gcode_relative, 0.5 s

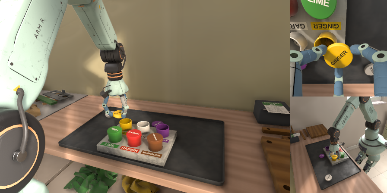R 473 89 938, 1 1 -100, 50 87 1, 49, tips 0 -33 146, 28 16 146, -28 16 146. Base. Camera -128 -295 1267, 86 37 -35, 38 -92 -5

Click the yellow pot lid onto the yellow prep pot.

G91 G1 X-5.7 Y-24.8 Z-1.4 A0.0 B0.0 C0.0 S34.3
